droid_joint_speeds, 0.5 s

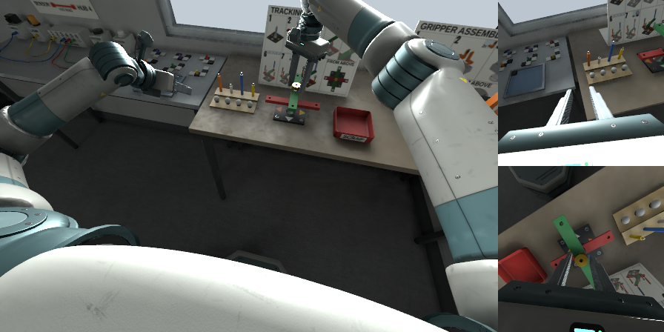R joints 89 -1 -79 39 -99 95 -104, 783 -8 130, 0 0 -100, 60 80 0, 45. L joints 40 66 -33 126 -131 74 42, 637 384 149, 71 -7 -70, -10 -99 0, 42. Torso joints 650. Base. Camera 124 19 561, 53 12 -84, 23 -97 0

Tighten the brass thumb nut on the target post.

[0.00, 0.00, -0.02, 0.01, 0.02, 0.00, -0.38, 0.65, 0.00, 0.00, 0.00, 0.00, 0.00, 0.00, 0.00, 0.67, 0.000, 0.000, 0.000, 0.000]
